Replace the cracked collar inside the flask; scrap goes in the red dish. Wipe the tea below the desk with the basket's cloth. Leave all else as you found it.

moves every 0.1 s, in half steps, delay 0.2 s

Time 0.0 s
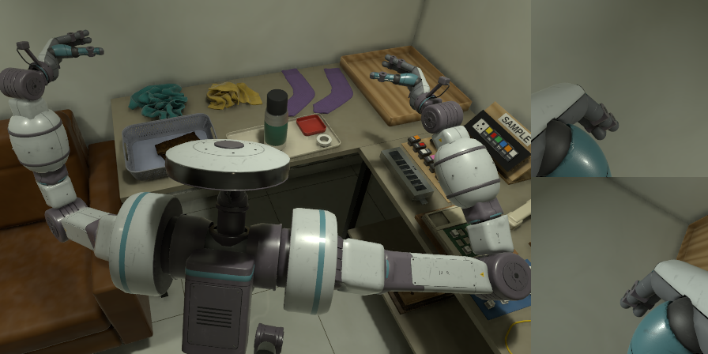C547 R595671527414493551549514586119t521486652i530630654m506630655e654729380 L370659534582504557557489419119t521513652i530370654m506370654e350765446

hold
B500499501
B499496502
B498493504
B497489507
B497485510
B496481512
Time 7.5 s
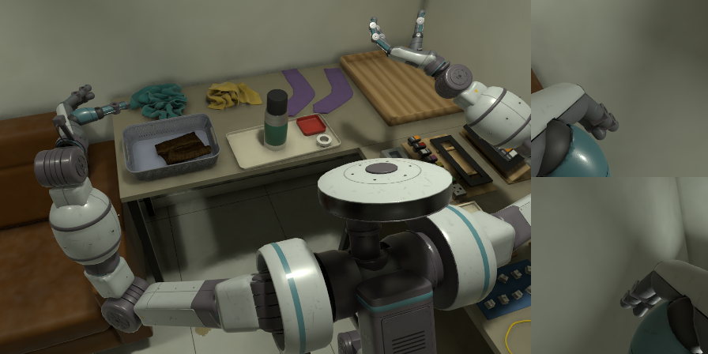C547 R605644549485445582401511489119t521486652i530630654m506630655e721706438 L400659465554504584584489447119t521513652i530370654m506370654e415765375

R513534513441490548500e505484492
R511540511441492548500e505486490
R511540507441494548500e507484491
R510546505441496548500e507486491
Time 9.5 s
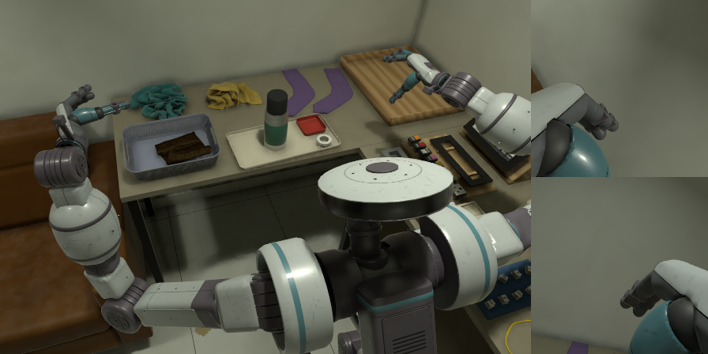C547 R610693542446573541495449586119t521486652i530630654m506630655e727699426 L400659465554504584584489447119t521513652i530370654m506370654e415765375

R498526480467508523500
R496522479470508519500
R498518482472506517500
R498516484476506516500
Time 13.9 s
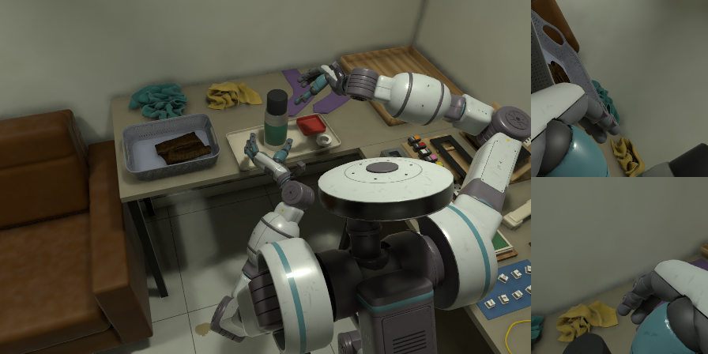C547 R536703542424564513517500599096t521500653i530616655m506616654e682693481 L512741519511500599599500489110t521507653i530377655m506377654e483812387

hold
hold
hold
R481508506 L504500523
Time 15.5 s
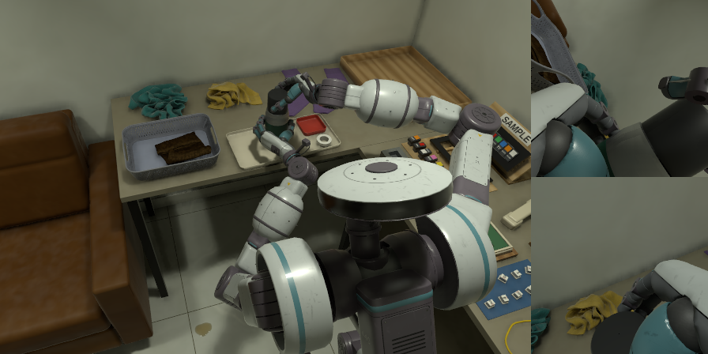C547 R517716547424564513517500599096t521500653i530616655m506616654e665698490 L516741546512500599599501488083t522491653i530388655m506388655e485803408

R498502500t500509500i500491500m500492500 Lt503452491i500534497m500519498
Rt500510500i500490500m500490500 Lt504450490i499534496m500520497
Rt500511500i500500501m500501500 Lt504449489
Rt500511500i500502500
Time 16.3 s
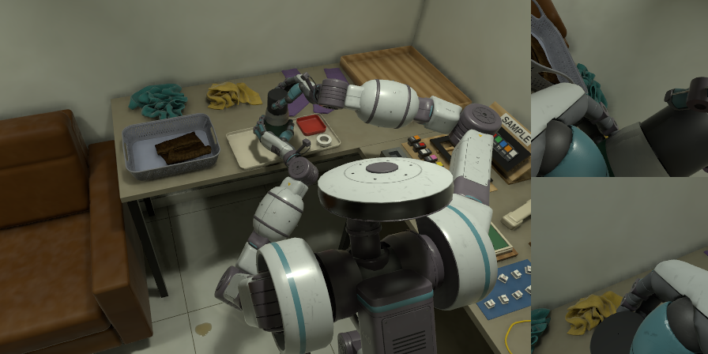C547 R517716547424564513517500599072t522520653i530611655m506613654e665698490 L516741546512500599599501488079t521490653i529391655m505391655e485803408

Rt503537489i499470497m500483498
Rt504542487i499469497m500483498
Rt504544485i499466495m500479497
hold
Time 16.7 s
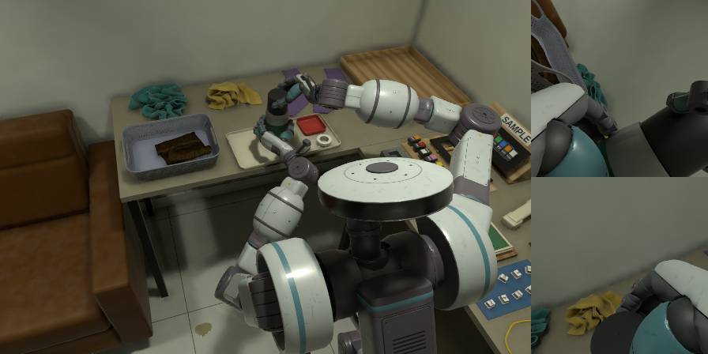C547 R517716547424564513517500599065t522523653i530608655m506610654e665698490 L516741546512500599599501488079t521490654i529391655m505391655e485803408

hold
Rm501480497
hold
hold
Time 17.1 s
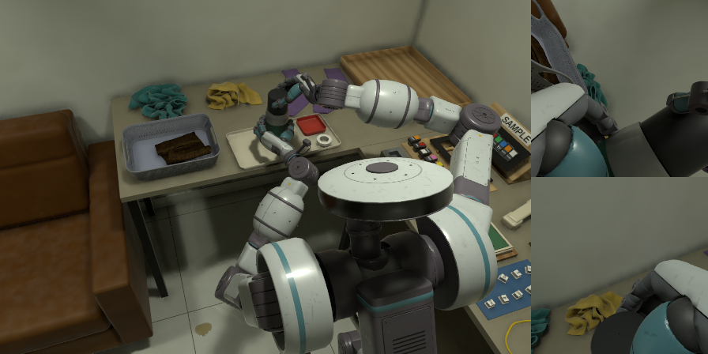C547 R517716547424564513517500599065t522523653i530608655m505610654e665698490 L516741546512500599599501488079t522490654i529391655m505391655e485803408

hold
L500506502
L500512502
L500518502
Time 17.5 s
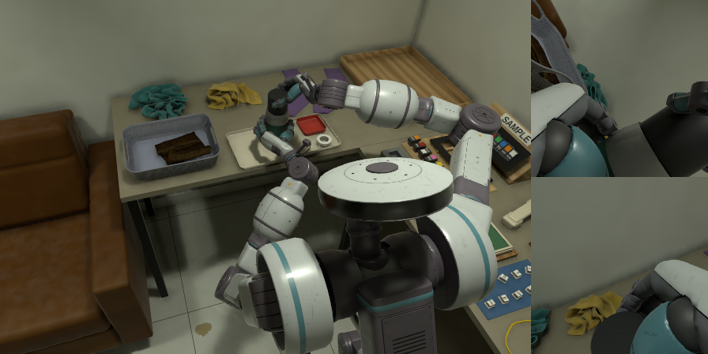C547 R517716547424564513517500599065t522523653i530608655m505610654e665698490 L516741546512500599599501488079t522490654i529391655m505391655e485803408

L500520502
L500520502
hold
hold
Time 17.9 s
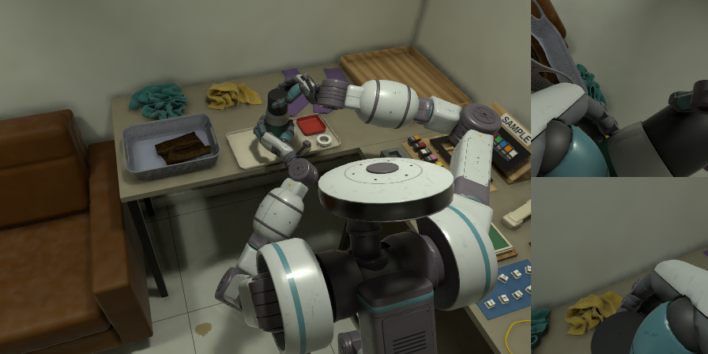C547 R517716547424564513517500598065t522523653i530608655m505610654e665698490 L516742545512499599599502488079t524490654i531391655m506391654e485804407

hold
R500488500
R500476500
R500464500e502478498
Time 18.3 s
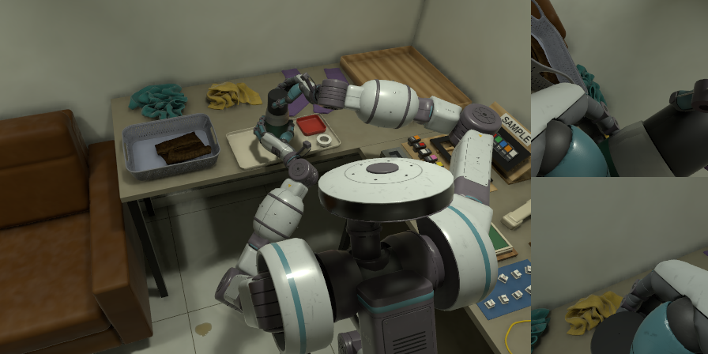C547 R517716546425564513517500598065t521523653i529608655m505610654e664698490 L516742545511499599599502489079t525490654i531391655m506391654e485804407

R502464502e500472498
R500456504
R499442506
R497430512500498500500
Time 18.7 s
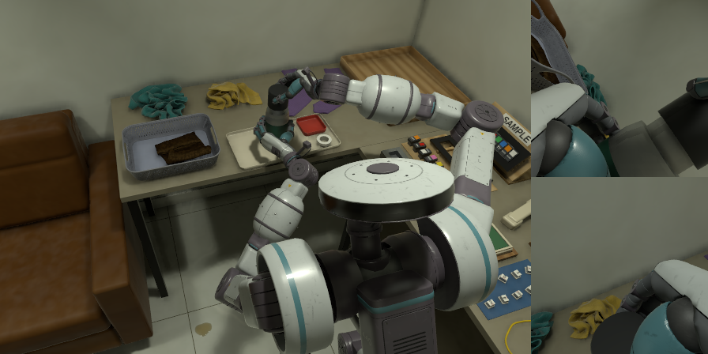C547 R517707546424564513517500599065t521523653i530607655m505609654e664693490 L516742545512499599599502489079t526490654i531391655m506391654e485804407

R493430523500496498500e486466502
R485458545500496498500e479472506
R479492566500494500500e471492511
R473532582500494500500e468518515
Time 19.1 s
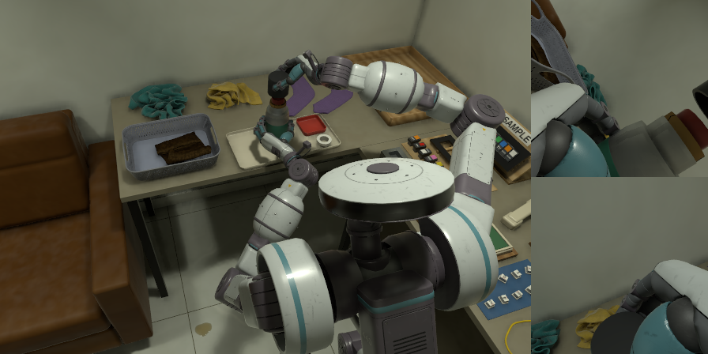C547 R516694550424565512515500599065t521523653i530607655m505609654e661687491 L516742545512499599599502489079t525490654i531391655m506391654e485804407

R472550592500494502500e464528516
R472566590500494502500e460536518
R475574586500494500500e460536516
R476582576502492500500e462540514
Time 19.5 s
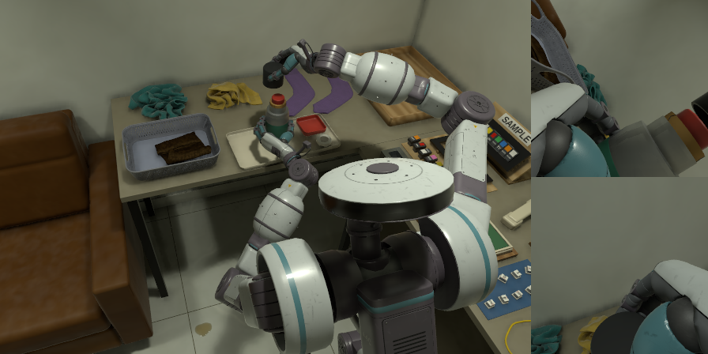C547 R510700565424565507510500599065t521523653i530607655m505609654e653692494 L516742545511499599599502489079t526490654i531391655m506391654e485804407

R478588570502492502500e462544514
R481600560500494502500e471550509
R485604551500494500500e473550507
R488608541502494500500e475550505
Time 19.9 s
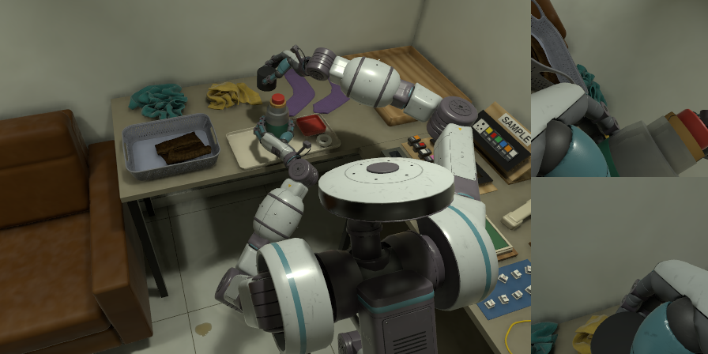C547 R506717580424564503504500600065t521523653i530607655m505609654e645700497 L516742545512499599599502489079t526490654i531391655m506391654e485804407

R490612533502494500500e482552502
R493612525500494500500e484550500
R496610518500494500500e486554499
R497594512500494500500e488544499
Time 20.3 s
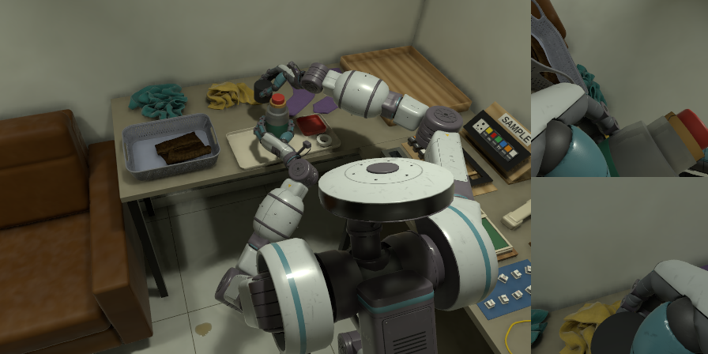C547 R503739588424565499498500600065t521523653i530607655m505609654e640710498 L516742545512499599599502489079t526490654i531391655m506391654e485804407

R497578506500496500500e492536497
R500554504e496524498
R500536502
R500518502
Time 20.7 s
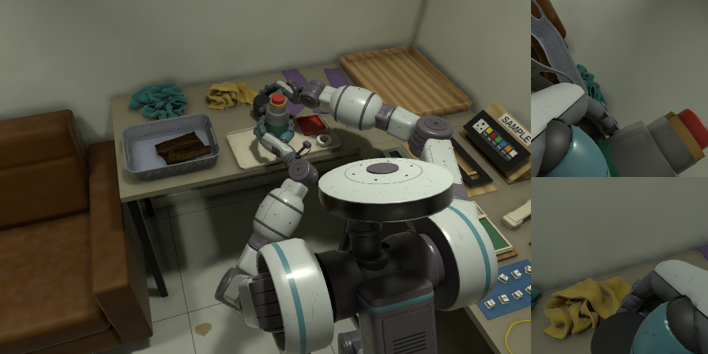C547 R503757589424565496494500600065t521523653i530607655m505609654e638718498 L516742545512499599599502488079t526490654i531391655m506391654e485804407

hold
hold
hold
R500504504
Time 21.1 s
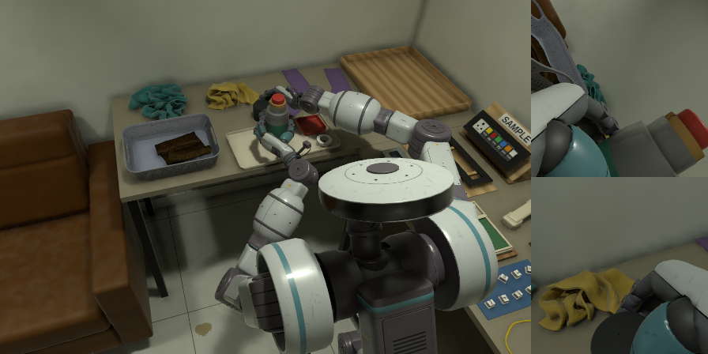C547 R503760589424564496495500600065t521523653i530607655m505609654e638719497 L516742545512499599599502488079t526490654i531391655m506391654e485804407

Rt502524495i500483499m501490499
R500502504t499500500i500499500m500499500
Rt499500500i500501500m500501500
R500502502t500501500
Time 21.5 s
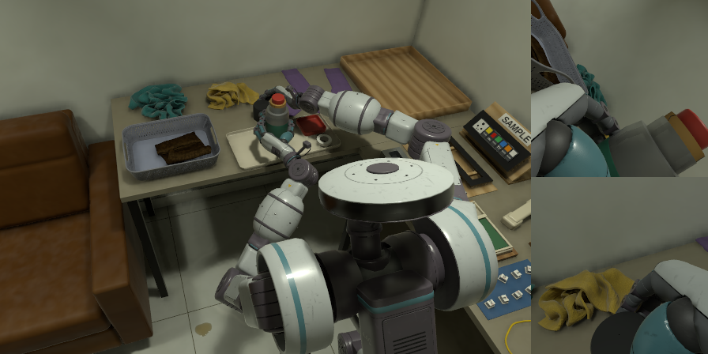C547 R503760589424565496495500600067t522521653i530608655m506610654e638719497 L516742545512499599599502488079t526490654i531391655m506391654e485804407

Rt500501500i500501500m500501500
Ri500501500m500501500
R504490502t500496500i500505500m500505500
R512466503t501489500i500509500m500509500
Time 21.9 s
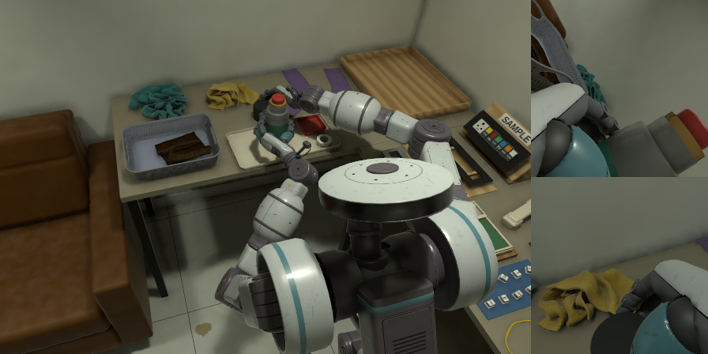C547 R503759589424565496495500600071t521520653i530610655m505612654e638719497 L516742545512499599599502488079t526490654i531391655m506391654e485804407

R520440504498502498500t500484500i500511500m500511500e520460500
R524424503497508492500t500487500i500506500m500506500
R522416498494514483500i500501500m500501500
R521420494490520477500i500498500m500498500
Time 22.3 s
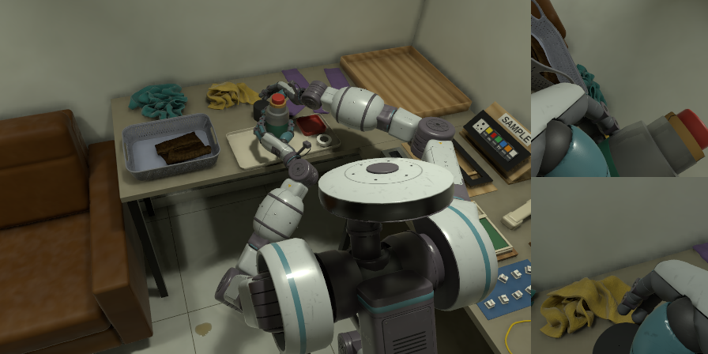C547 R507748589425566498498501600096t521505653i530621655m505622654e642712498 L516742545512499599599502488079t526490654i531391655m506391654e485804407

R515424488489524473500i500497500m500497500e483418504
R514428479489526471500i500497500e475410503
R513430473489526471500m500497500
R512436465487526468500i500498500
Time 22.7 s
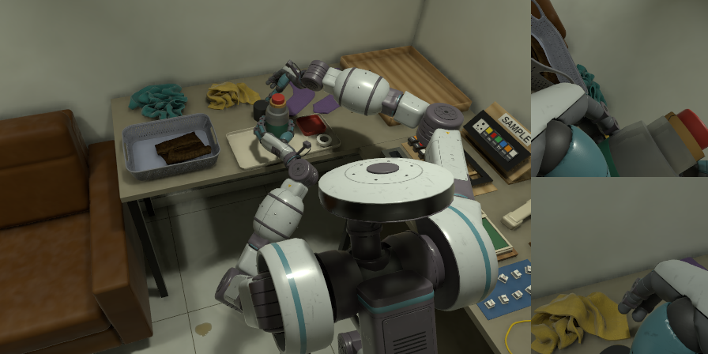C547 R511734587436576503512506599096t521502653i530618655m505620654e640696498 L516742545512499599599502488079t526490654i531391655m506391654e485804407

R506440458487526468500t500504500i500498500m500497500
R503442452489526469500t500505500i500495500m500494500
R502450446489526471500t500505500i500492500m500491500e446428494
R500456440487526470500t500505500i500490500m500490500e441428492
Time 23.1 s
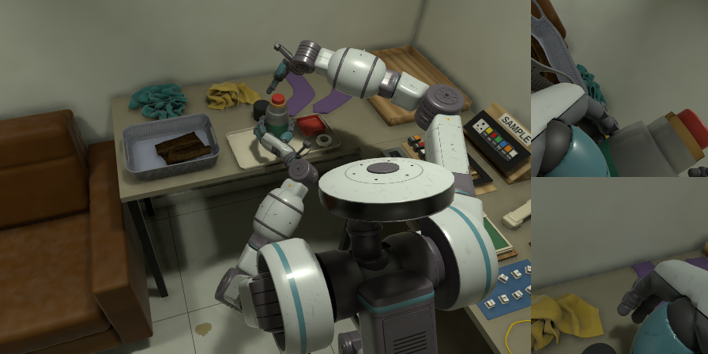C547 R514720579453588507533510594091t521504653i530615655m505617654e632682498 L516742545512499599599502488079t526490654i531391655m506391654e485804407

R499460438487526470500t500505500i500496500m500495500e439436489
R497466435487526468500t500504500i500496500m500495500e431444489
R495468435487526468500t500504500i500497500m500498500e429448486
R495474431487526468500t501515499i500489499m501494499e427456486
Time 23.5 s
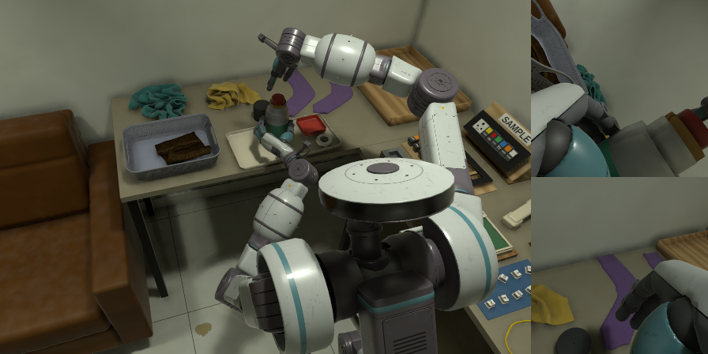C547 R516710564476597507554508584075t521511653i530606655m505606654e621669496 L516742545512499599599502488079t526490654i531391655m506391654e485804407

R495490437487524470500t500501500i500499500m500498500e433462485
R495514451489520475500e441464484
R497536472490516481500t499499500i500498500m500498500e457478487
R497550490t500506500i500492500m500494500e474504499
